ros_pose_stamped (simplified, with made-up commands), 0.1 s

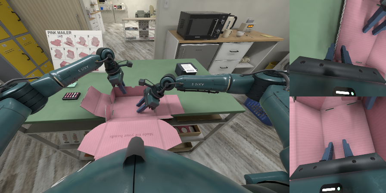R 431 1 878, -1 63 -78, 100 2 1, 30. L 538 81 913, -4 -26 -97, -100 1 3, 21. Base. Head -4 45. Camera 108 -6 1288, 70 -5 -71, -7 -100 0
right_pose: {position: {x: 0.4311, y: 0.0010, z: 0.8782}, orientation: {x: -0.659, y: -0.675, z: -0.235, w: 0.236}}
right_gripper: {position: 0.0301}
left_pose: {position: {x: 0.5384, y: 0.0813, z: 0.9132}, orientation: {x: 0.700, y: -0.702, z: 0.079, w: 0.104}}
left_gripper: {position: 0.0211}
base: {forward: 0.0000, left: 0.0000, turn_left: 0.000}
head: {pan: -0.074, tilt: 0.792}

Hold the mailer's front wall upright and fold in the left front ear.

right_pose: {position: {x: 0.4308, y: -0.0002, z: 0.8653}, orientation: {x: -0.661, y: -0.676, z: -0.228, w: 0.230}}
right_gripper: {position: 0.0300}
left_pose: {position: {x: 0.5396, y: 0.0815, z: 0.9117}, orientation: {x: 0.700, y: -0.702, z: 0.078, w: 0.104}}
left_gripper: {position: 0.0001}
